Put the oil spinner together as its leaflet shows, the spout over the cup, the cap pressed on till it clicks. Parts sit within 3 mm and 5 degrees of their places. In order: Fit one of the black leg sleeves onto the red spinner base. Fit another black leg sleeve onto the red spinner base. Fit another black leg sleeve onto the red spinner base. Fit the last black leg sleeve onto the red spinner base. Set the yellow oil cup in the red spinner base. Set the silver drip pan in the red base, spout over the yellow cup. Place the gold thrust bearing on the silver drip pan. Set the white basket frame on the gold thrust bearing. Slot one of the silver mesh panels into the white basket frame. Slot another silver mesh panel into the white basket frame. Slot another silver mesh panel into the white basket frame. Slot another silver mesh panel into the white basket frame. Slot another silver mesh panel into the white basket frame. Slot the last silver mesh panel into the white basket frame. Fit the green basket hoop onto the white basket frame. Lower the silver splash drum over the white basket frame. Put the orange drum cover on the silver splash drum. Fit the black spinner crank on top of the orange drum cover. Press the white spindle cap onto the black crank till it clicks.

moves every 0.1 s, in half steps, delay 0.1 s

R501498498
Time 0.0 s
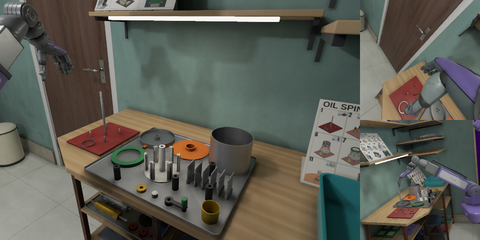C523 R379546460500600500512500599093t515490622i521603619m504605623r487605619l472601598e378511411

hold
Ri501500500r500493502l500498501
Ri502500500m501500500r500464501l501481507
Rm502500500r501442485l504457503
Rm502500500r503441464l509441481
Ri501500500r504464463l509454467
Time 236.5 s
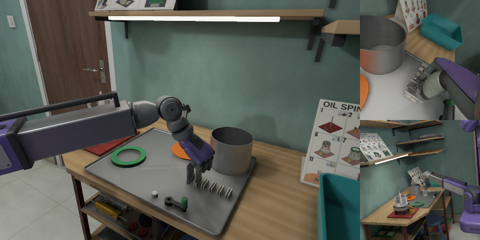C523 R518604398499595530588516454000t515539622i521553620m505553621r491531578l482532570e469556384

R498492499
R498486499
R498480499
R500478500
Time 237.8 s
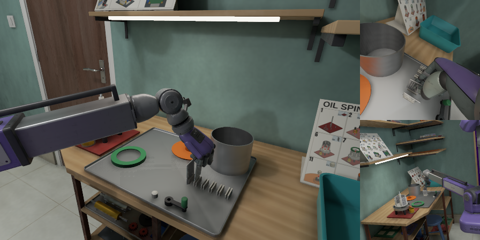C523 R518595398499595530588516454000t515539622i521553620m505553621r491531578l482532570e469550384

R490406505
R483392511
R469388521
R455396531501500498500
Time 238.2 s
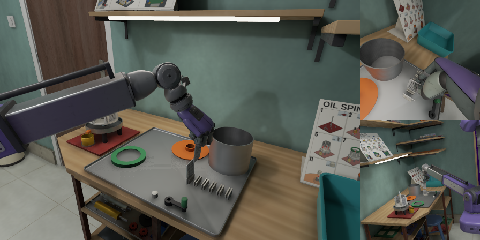C523 R515577400499595530588516454000t515539622i521553620m505553621r491531578l482532570e467533386

R438412542
R426428552
R414448563
R406460566502500501500
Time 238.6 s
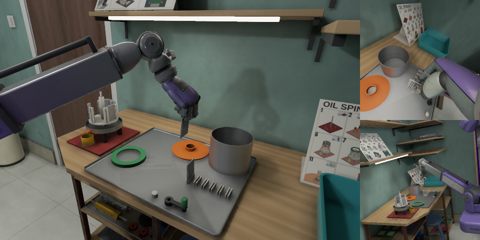C523 R501562410500595531588515454000t515539622i521553620m505553621r491531578l482532570e454521394

R402470567
R401472569
R402476567
R401476569502498501500
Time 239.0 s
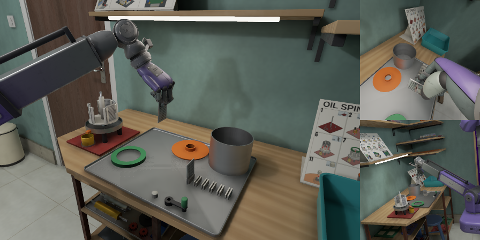C523 R482557424501595531588515454000t515539622i521553620m505553621r491531578l482532570e437516405

R401476569
R402476567
R402474567
R404476568502500501500
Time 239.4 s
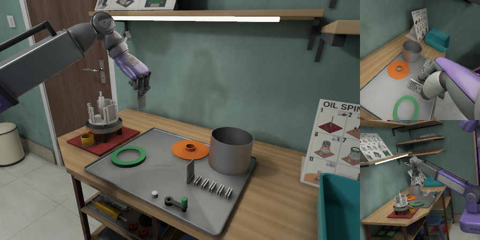C523 R463552437501595532588515454000t515539622i521553620m505553621r491531578l482532570e420513416

R401476569
R401474569
R404476568
R403478570
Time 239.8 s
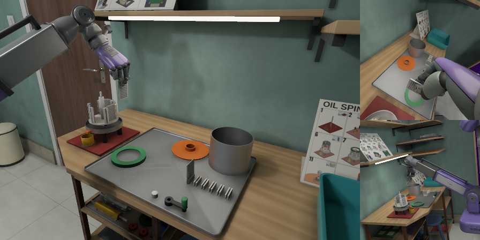C523 R443547451501595532588515454000t515539622i521553620m505553621r491531578l482532570e403509427

R403480570502500501500
R404480572
R406486573
R408494573
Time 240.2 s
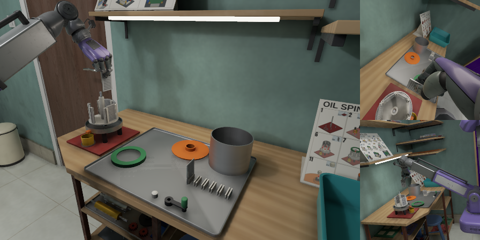C523 R422544468502594533588515454000t515539622i521553620m505553621r491531578l482532570e387506440

R411512570502500501500
R420528565
R437546552
R455558537
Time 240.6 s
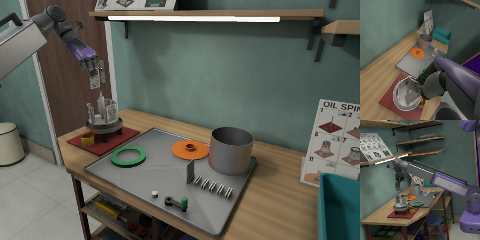C523 R408549479502594533587514454000t515539622i521553620m505553621r491531578l482532570e374510451

R474560518
R486556510
R495540502
R498524499
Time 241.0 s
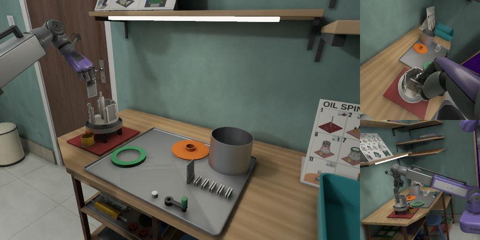C523 R404560482502594533587515454000t515539622i521553620m505553621r491531578l482532570e370520453

R501508496
hold
hold
R501498498
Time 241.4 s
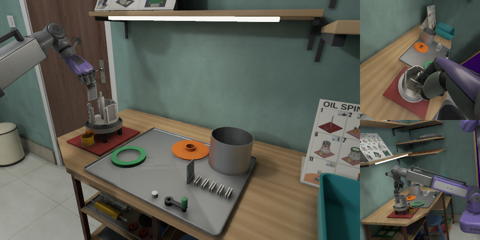C523 R404561482501594533588515454000t515539622i521553620m505553621r491531578l482532570e370521453

hold
hold
hold
R502498494
R504498495
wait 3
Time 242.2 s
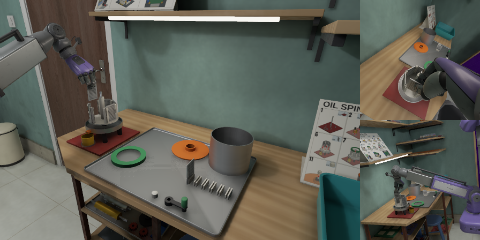C523 R405561482501594533588515454000t515539622i521553620m505553621r491531578l482532570e371521453

R499498497499502496500
R499500497496502492500
R498500499494500492500
R498500499494500492500
hold
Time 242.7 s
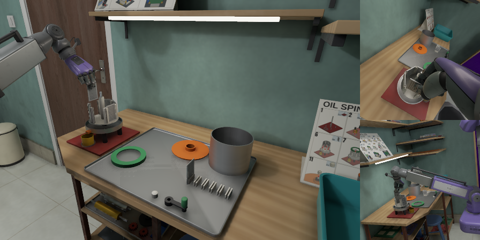C523 R404562482506595531588509453000t515539622i521553620m505553621r491531578l482532570e368522454

hold
hold
R501500496
R501502498499500497500
R501506498
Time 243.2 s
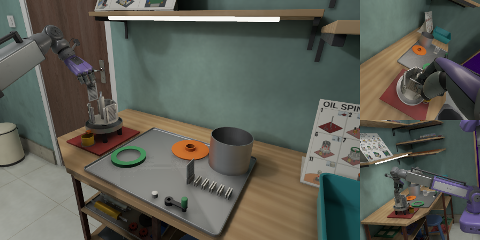C523 R404562482508595530588507453000t515539622i521553620m505553621r491531578l482532570e368523455

R499506497
R501506496
R501504496
R501504496
